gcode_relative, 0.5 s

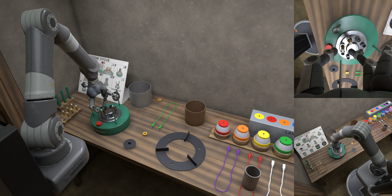R 521 167 947, 2 -1 -100, 100 -9 2, 32, tips 0 -29 176, 30 122 159, 0 27 178, -30 121 160. Base. Camera -260 -648 1764, 69 43 -58, 47 -88 -8

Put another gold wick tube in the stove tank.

G91 G1 X-8.1 Y42.7 Z87.5 A0.1 B0.2 C-10.1 S35.6
M100 (index) 0.0 1.8 -1.3
